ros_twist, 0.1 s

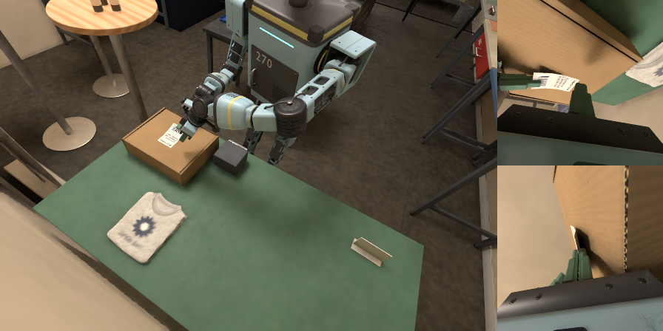R 469 -169 108, 91 25 -34, -32 -9 -94, 0. L 519 -63 160, 35 -34 -87, 83 54 13, 0. Base. Camera 832 542 900, -47 -36 -81, -71 69 10

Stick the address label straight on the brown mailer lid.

right_twist: {linear: {x: -0.003, y: 0.002, z: -0.013}, angular: {x: 0.00, y: 0.00, z: 0.00}}
right_gripper: {position: 0.000}
left_twist: {linear: {x: 0.000, y: 0.000, z: 0.000}, angular: {x: 0.00, y: 0.00, z: 0.00}}
left_gripper: {position: 0.000}
cmd_vel: {linear: {x: 0.000, y: 0.000}, angular: {z: 0.00}}
